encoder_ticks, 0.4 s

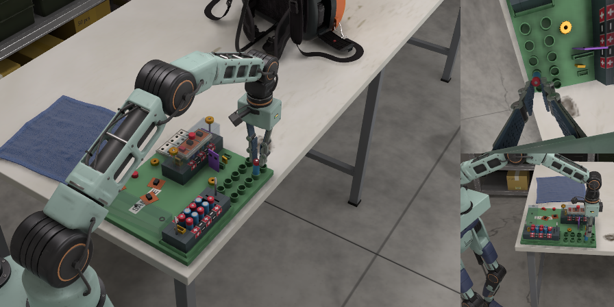R joints -22 59 -1 57 0 63 -3, 640 240 947, 0 -1 -100, -42 91 -1, 16. Torso joints 423. Base. Camera -101 -791 2066, 40 64 -66, 84 -54 0
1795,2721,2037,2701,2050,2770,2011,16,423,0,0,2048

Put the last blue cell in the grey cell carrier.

1794,2659,2045,2738,2042,2793,1985,12,423,0,0,2048
